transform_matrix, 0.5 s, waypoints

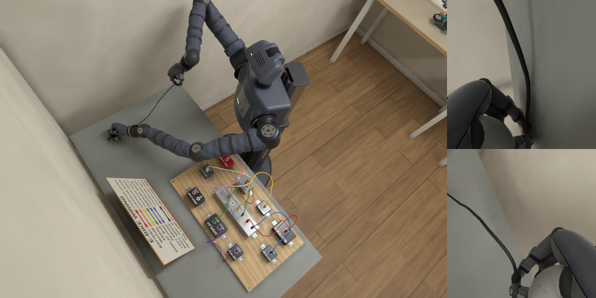R 403 -217 180, -17 9 -98, 83 -53 -19, 0, tips 14 36 124, 16 58 126, 7 44 65, -10 41 58, -20 38 54. L 791 -49 12, 79 25 -56, -31 95 -2, 0, tips 15 -38 124, 16 -60 126, 6 -45 62, -10 -42 57, -20 -38 54. Base. Camera 563 759 1448, -21 -40 -89, -96 24 12
right matrix: 0.532 0.830 -0.169 0.403 0.847 -0.525 0.087 -0.217 -0.017 -0.189 -0.982 0.180; gripper: 0.000; thumb: 0.014 0.036 0.124; index: 0.016 0.058 0.126; middle: 0.007 0.044 0.065; ring: -0.010 0.041 0.058; little: -0.020 0.038 0.054
left matrix: -0.524 -0.313 0.792 0.791 -0.193 0.949 0.248 -0.049 -0.830 -0.023 -0.558 0.012; gripper: 0.000; thumb: 0.015 -0.038 0.124; index: 0.016 -0.060 0.126; middle: 0.006 -0.045 0.062; ring: -0.010 -0.042 0.057; little: -0.020 -0.038 0.054
base: 0.000 0.000 0.000

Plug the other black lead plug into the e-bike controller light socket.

right matrix: 0.181 0.959 -0.219 0.427 0.973 -0.141 0.185 -0.217 0.146 -0.246 -0.958 0.230; thumb: 0.018 0.062 0.113; index: 0.021 0.033 0.115; little: -0.020 0.039 0.055
left matrix: -0.428 -0.636 0.642 0.706 -0.665 0.702 0.253 -0.047 -0.612 -0.319 -0.724 0.162; thumb: 0.019 -0.064 0.113; index: 0.021 -0.032 0.112; ring: -0.010 -0.042 0.056; little: -0.019 -0.038 0.054
